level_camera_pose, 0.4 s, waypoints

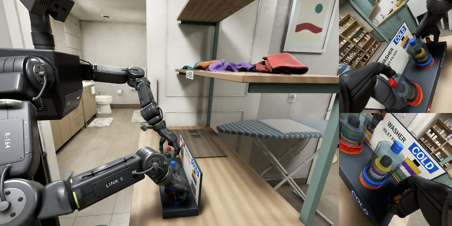R 30 438 463, -1 100 0, 93 1 37, 19, tips 12 23 104, 20 54 105, 5 56 105, -8 34 51, -17 34 46. L 4 372 659, -1 100 1, -94 -1 34, 50, tips 13 -9 105, 20 -71 106, 4 -71 105, -8 -34 51, -17 -33 46. Base. Camera 493, 1 27 96, 100 -2 0
R508609366499600500593501537019t500500500i500500500m500500500r500500500l500500500 L501593415499600501406499534050t500500500i500500500m500500500r500500500l500500500 B500500500

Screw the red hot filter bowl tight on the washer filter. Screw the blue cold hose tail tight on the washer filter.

R508609366500600500598500479004t502521493i499490497m500487494r500500497l500500497 L501593415500600500440500580034t501476496i499515499m500512498r500500498l500500498
